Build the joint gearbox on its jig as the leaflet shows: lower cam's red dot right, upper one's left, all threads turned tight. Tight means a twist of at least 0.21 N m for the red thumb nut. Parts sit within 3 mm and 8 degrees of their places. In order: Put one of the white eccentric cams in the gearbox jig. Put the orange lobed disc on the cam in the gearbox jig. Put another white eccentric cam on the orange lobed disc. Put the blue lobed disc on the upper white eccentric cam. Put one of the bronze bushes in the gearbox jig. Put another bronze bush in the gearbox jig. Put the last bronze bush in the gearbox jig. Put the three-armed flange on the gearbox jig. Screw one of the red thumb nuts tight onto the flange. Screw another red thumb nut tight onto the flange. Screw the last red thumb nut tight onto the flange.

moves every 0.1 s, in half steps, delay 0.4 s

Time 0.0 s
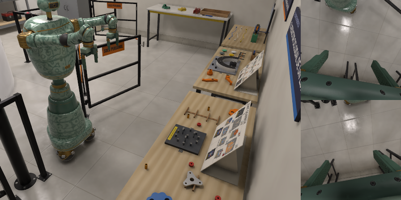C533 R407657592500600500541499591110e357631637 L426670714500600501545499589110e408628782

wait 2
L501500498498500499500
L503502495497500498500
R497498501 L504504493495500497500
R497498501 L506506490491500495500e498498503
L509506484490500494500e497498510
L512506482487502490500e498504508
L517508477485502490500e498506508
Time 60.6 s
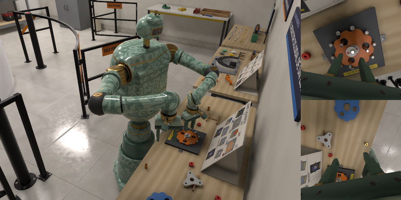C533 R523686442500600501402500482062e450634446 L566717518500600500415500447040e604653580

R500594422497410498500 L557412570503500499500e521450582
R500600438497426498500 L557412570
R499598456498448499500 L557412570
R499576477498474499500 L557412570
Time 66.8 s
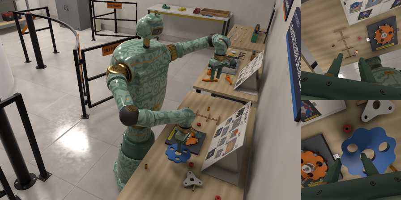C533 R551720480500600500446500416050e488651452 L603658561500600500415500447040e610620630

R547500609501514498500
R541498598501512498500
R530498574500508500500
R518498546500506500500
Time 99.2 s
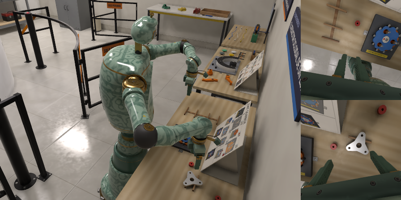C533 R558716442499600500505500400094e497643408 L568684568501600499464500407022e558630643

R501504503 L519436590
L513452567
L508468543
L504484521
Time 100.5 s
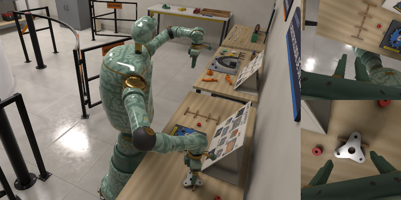C533 R557730438500600500506500400094e499645409 L576659603500600500464500407022e539619663

R502520501
hold
hold
hold
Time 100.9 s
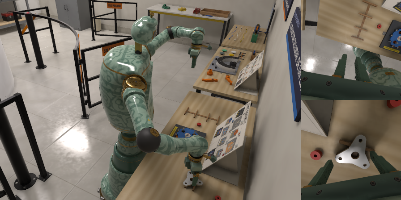C533 R559737441500600500508500400094e503648410 L577659603500600500464500407022e539619663

R500500500500498500460
R498500499500498500460
R498500499500500500460
R500500500500500500490
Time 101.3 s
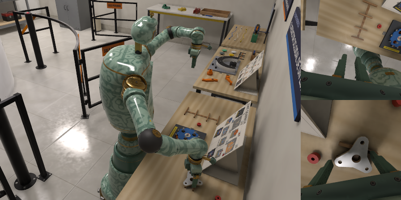C533 R559739441500600500508500400094e504648410 L577659604500600500464500407022e539619663

R500500500500500500490
R500500500500500500490
hold
hold
hold
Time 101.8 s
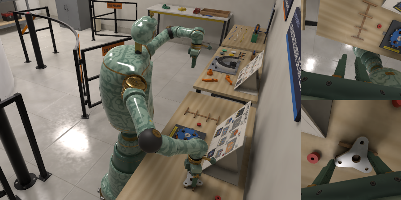C533 R559739441500600500509500400082e504648410 L577659604500600500464500407022e539619663

hold
R499488502
R499472502
R500448500
R499430506
R499428538500494500500e499478497
R500440571500486500500e525480505
R501464597500482500500e550492514
R501490613502478501500e572508526
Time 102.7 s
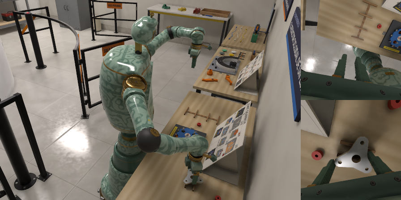C533 R559731441500600500509500400082e500645409 L577659603500600500464500407022e539619663

R501502617502478501500e584512535
R501502617500478500500
R499502616500478500500
R499502616502478501500
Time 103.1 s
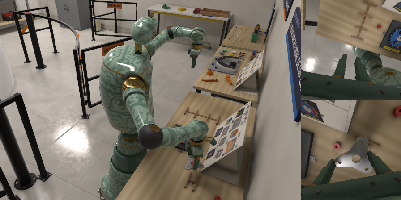C533 R559720457501600500519499402082e510644412 L577659604500600500464500407022e539619663

R500500615502478501500
R503500614503478499500
R501502610501480498500
R499502600501482498500
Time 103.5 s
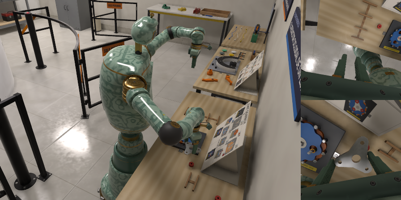C533 R560721483500600499536499407082e531647423 L577659603500600500464500407022e539619663

R499500575502486501500
R502500547502490501500
R500500521
hold
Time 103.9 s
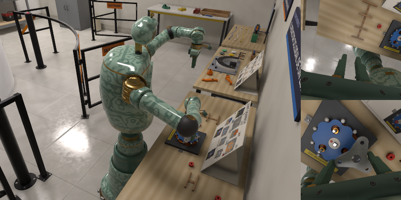C533 R561722508500600499550499413082e547650441 L577659604500600500464500407022e539619663

hold
hold
R503510504498498499500
R504522509498496499500
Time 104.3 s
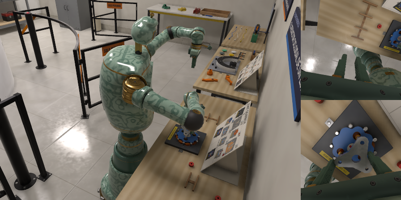C533 R561722517500600500555500417082e550651447 L577659604500600500464500407022e539619663

R502524508
R501522503
R498522499
R498522499
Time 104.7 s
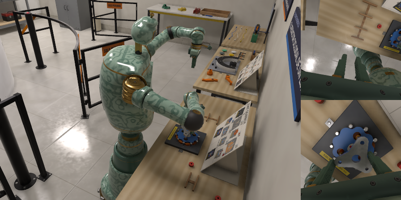C533 R561724517500600500556500417082e551652448 L577659604500600500464500407022e539619663

R498514499
hold
hold
R500500500500500500510
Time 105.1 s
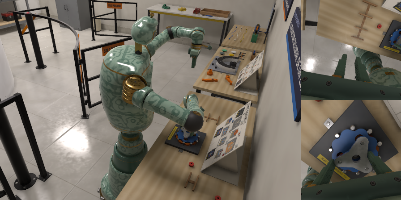C533 R561729518500600500557500418082e551655449 L577659604500600500464500407022e539619663

hold
hold
hold
R498490499
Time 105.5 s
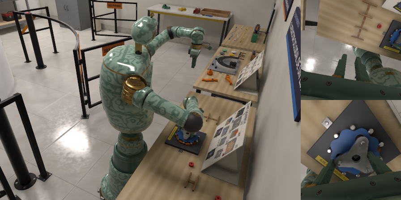C533 R561730518500600500557500418090e551656449 L577659604500600500464500407022e539619663

R498478499
R500456496500496500500
R500430488500490500500
R502434464500466500500
R501466428500432500500
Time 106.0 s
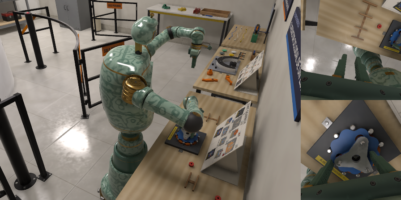C533 R561729518500600500557500418092e551654449 L577659604500600500464500407022e539619663

R501494402500412500460
R503504396497406501460
R503504396497404501463
R502504398497404501500
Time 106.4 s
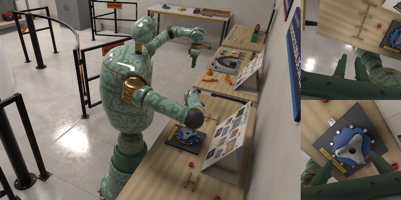C533 R562717512501600500572499431092e547644440 L577659604500600500464500407022e539619663

R502504398498404499500
R503504396498404499500e431476451
R504520406497414501500e443490462
R503546424497428501500e462518477
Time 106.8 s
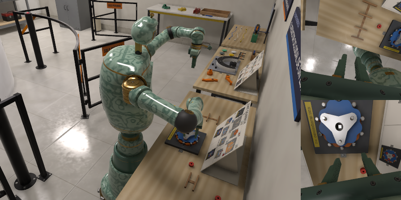C533 R562718489500600500600500496038e533637425 L577659604500600500464500407022e539619663

R501556448497452501500e478526486
R500546475497478501500
R500530496
hold
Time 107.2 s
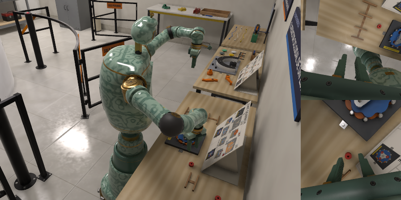C533 R563721468501600500580499560038e520637416 L576659603500600500464500407022e539619663

R500502500
hold
hold
R499514502
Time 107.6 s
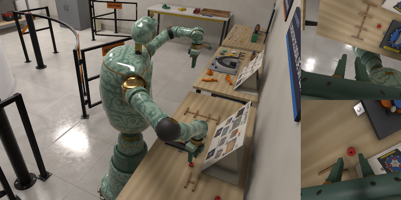C533 R563730463500600499570500572038e521640416 L577659604500600500464500407022e539619663

R498530503
R498538503503498499500
R497538501
R498530499
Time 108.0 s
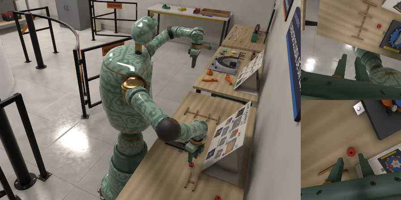C533 R563731463500600499570500572038e521640416 L577659603500600500464500407022e539619663

R500522500
hold
R497502501
hold
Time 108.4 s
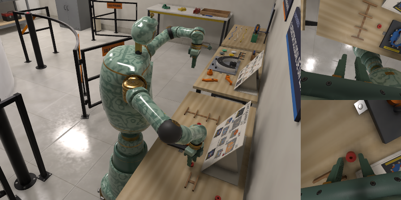C533 R562739463500600501569500572038e523644418 L577659603500600500464500407022e539619663

R498500499500500500462
hold
hold
hold
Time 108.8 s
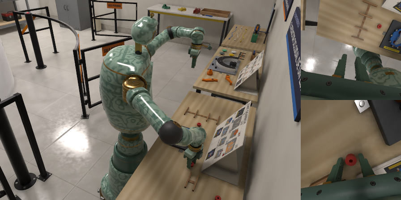C533 R562741464500600501569499572038e523645418 L577659604500600500464500407022e539619663

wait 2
R500486500
R500470500
R499444502
R499422506500494500500
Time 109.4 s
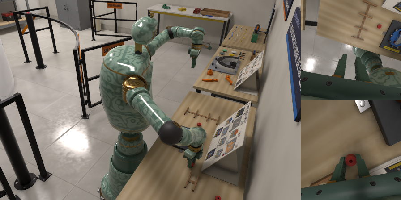C533 R562741463500600501569499572026e523645418 L577659604500600500464500407022e539619663

R495414529499472502500
R494420556499446502500
R493452578497422501500
R492486594497406501500
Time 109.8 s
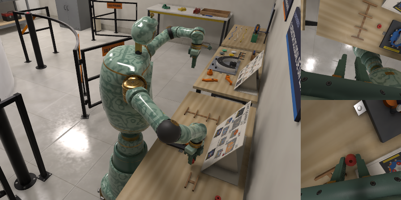C533 R562730464501600501568499573026e520640416 L577659603500600500464500407022e539619663

R490502600500400500500e578480562 L500500500
R490504597502402501500
R489502594500406500500
R491502586500414500500
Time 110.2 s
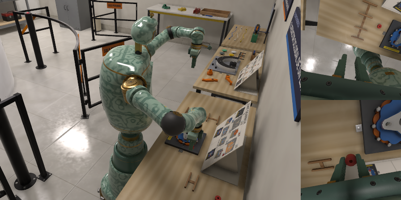C533 R561719480500600499519501598026e530633422 L576659604500600500464500407022e539619663

R494502565503436499500
R496500541503460499500
R497500519500480500500
R498500503500494500500
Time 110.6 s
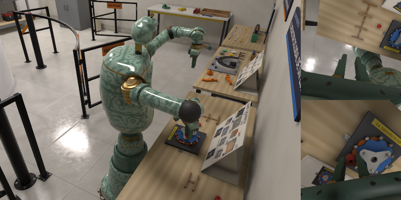C533 R559720500500600499449501586026e545630439 L577659603500600500464500407022e539619663

hold
hold
R500508500
R500520500
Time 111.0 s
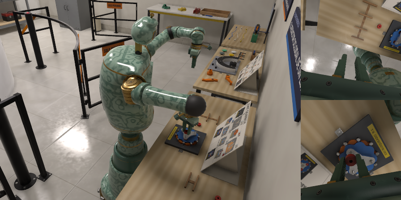C533 R559720506500600500433500575026e549630443 L577659603500600500464500407022e539619663

R498524499
R500522500502500501500
R500518500
R498514499
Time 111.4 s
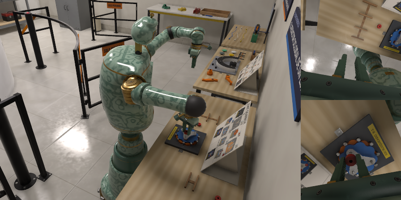C533 R559722506500600500434500575026e549631444 L577659603500600500464500407022e539619663

hold
hold
hold
R498500499499550502500
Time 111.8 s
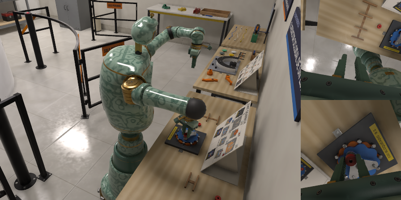C533 R559727506500600501434499575026e550634444 L577659603500600500464500407022e539619663

R498500499499598502500
R498500499500614500500
R498500499500616500500
R498500499501614503500
R498500499501614503500
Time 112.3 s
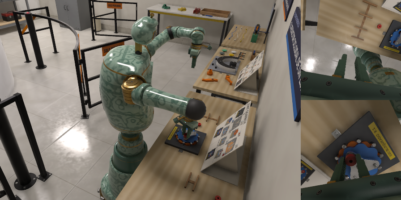C533 R559727506500600500455499589026e549637443 L577659604500600500464500407022e539619663

R498500499502616501500
R498500499502616501500
R498500499501614503500
R498500499501614503500
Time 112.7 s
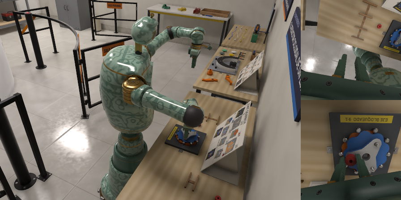C533 R559727506500600500540500591026e547644440 L577659604500600500464500407022e539619663

R498500499500616500500
R498500499500616500500
R498500499501614503500
R498500499501614503500
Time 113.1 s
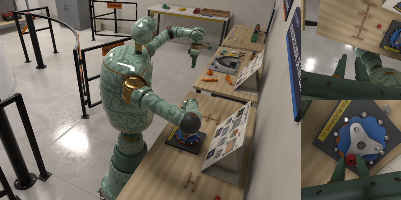C533 R559727506500600501596500526026e544651438 L577659604500600500464500407022e539619663

R498500499502616501500
R498500499500614500500
R498500499501614503500
R498500499501616503500
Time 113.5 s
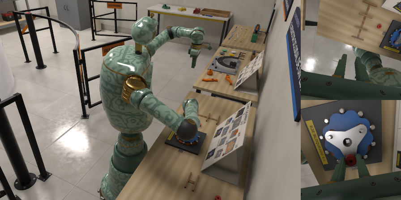C533 R559727506500600500581500442026e541659436 L577659604500600500464500407022e539619663

R499500497502616501500
R499500497500614500500
R499500497500614500500e489518503
R499500497502614501500e496504500
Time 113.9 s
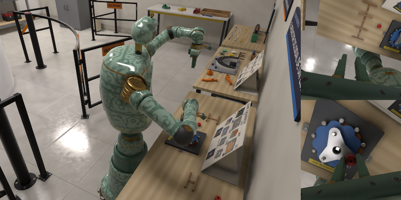C533 R559727506500600500506500400026e538666436 L577659604500600500464500407022e539619663

R499500497502616501500e500498500
R499500497499616502500e501498498
R499500497499614502500
R499500497500606500500
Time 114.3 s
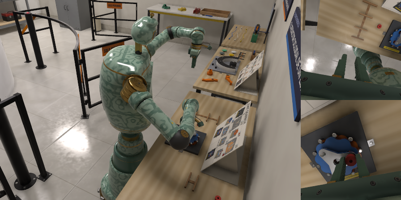C533 R559727506500600500427500432026e536671437 L577658604500600500464500407022e539619663

R499500497500566500500
hold
R499500497500502500500
hold
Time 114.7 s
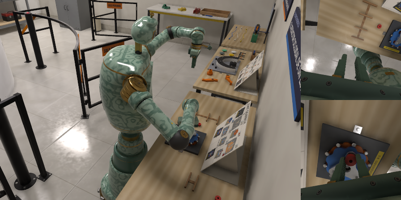C533 R559727506500600500401500513026e535674437 L577659604500600500464500407022e539619663

R499500497499500502510
hold
R498500499502498501500
hold
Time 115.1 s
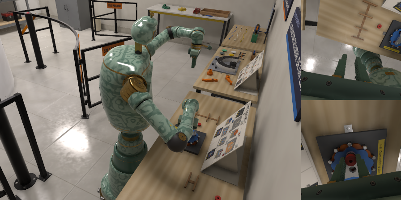C533 R559727506500600500405500532026e534675438 L577659604500600500464500407022e539619663

R499498502500490500500
R500498500500450500500
R500498500501408498500e517464494
R500500500501390498500
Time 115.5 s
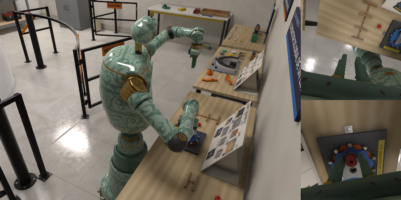C533 R559727506499600501405499532036e534675437 L577659603500600500464500407022e539619663

R500498500500388500500
R500498500500388500500
R499498502501386498500
R497498501501386498500
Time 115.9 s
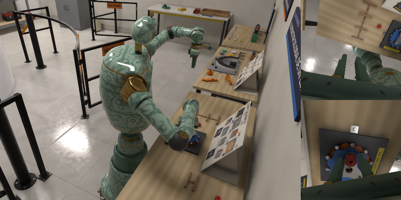C533 R559727506500600501401500485036e537669436 L577659603500600500464500407022e539619663

R498498499500388500500
R500500500500388500500
R500500500501388498500
R500498500501388498500
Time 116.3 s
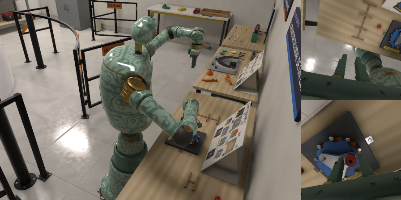C533 R559727506500600501448500414036e540661436 L577659603500600500464500407022e539619663

R500498500500388500500
R500498500500386500500
R499498502501386498500
R499498502501388498500
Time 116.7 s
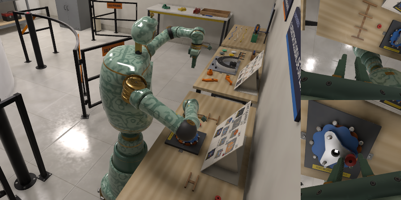C533 R559727506500600501532501405036e543654437 L577659603500600500464500407022e539619663

R498500499500388500500e512462511
R498500499500388500500
R500498500500386500500
R500498500500386500500
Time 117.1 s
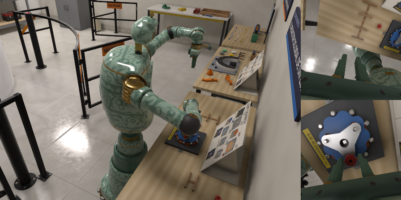C533 R559727506500600501593501464036e546647439 L577659603500600500464500407022e539619663

R499498502501388498500
R499498502501388498500
R498498499500386500500
R500500500500386500500
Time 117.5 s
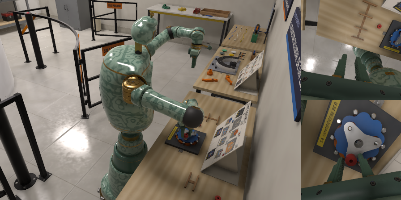C533 R559727506499600500588500548036e548639442 L577659603500600500464500407022e539619663

R500500500500396500500
R500498500498436499500
R500498500500478500464
hold
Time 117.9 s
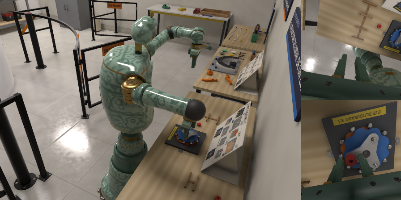C533 R559727506499600501519499598036e550633445 L577659603500600500464500407022e539619663

hold
R498500499
R498500499500508500500
R498500499500548500500
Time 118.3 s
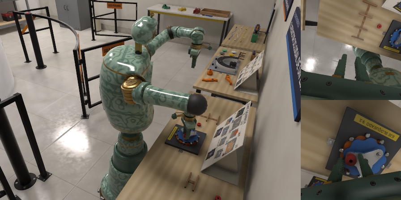C533 R559727506499600501480499598026e551630447 L577659604500600500464500407022e539619663

R498500499500592500500
R498500499500610500500
R498500499499614502500
R498500499499614502500
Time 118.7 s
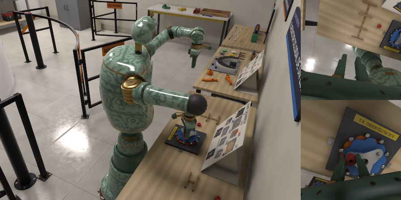C533 R559727506499600501487499599026e550632446 L577659604500600500464500407022e539619663

R498500499500614500500
R498500499502614501500
R498500499501612503500
R498500499501612503500
